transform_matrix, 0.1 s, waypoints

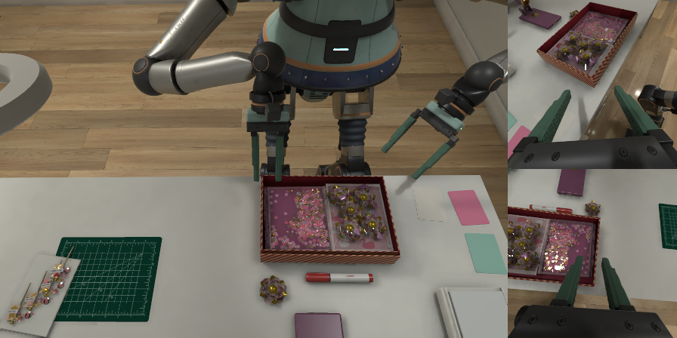R 436 -175 122, 55 0 -83, 1 -100 1, 34. L 370 132 75, 42 -60 -69, -82 -57 -1, 80. Camera 835 -185 731, -56 -2 -83, -1 100 -2
right matrix: 0.833 0.008 0.554 0.436 0.011 -1.000 -0.001 -0.175 0.554 0.007 -0.833 0.122; gripper: 0.034
left matrix: 0.383 -0.823 0.419 0.370 -0.569 -0.567 -0.595 0.132 0.728 -0.011 -0.685 0.075; gripper: 0.080

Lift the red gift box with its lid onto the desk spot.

done
